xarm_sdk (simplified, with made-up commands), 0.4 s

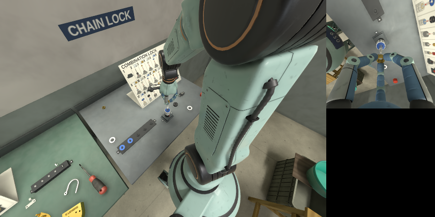R 290 -147 177, -1 0 -100, 51 -86 -1, 15, tips 0 -16 146, 13 8 146, -13 8 146. Base. Camera 23 159 672, 41 -41 -82, -71 -71 0
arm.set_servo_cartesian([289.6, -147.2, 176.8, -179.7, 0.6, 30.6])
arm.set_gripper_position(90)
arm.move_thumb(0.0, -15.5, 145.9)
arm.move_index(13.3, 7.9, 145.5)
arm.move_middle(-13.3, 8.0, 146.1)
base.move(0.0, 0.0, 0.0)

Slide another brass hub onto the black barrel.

arm.set_servo_cartesian([289.0, -147.7, 149.6, -179.7, 0.6, 30.1])
arm.set_gripper_position(2)
arm.move_thumb(0.0, -4.4, 140.5)
arm.move_index(1.3, -0.1, 139.6)
arm.move_middle(1.1, -0.7, 138.1)
base.move(0.1, 0.0, 0.0)
